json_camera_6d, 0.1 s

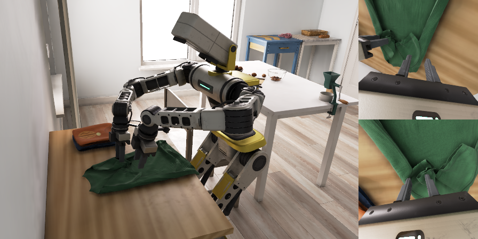R -251 158 1285, -7 96 28, 49 27 -83, 35. L -148 153 1120, -28 79 54, 42 61 -67, 35. Base. Camera 710, 3 -91 -41
{"right": {"position": [-0.251, 0.158, 1.285], "rotation": [0.868, -0.078, 0.490, 0.491, 0.274, -0.827], "gripper": 0.035}, "left": {"position": [-0.148, 0.153, 1.120], "rotation": [0.862, -0.042, 0.506, 0.422, 0.612, -0.669], "gripper": 0.035}, "base": [0.000, 0.000, 0.000]}

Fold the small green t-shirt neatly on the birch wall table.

{"right": {"position": [-0.250, 0.164, 1.287], "rotation": [0.869, -0.076, 0.490, 0.491, 0.273, -0.828], "gripper": 0.028}, "left": {"position": [-0.148, 0.153, 1.120], "rotation": [0.862, -0.042, 0.506, 0.422, 0.612, -0.669], "gripper": 0.035}, "base": [0.000, 0.000, 0.000]}
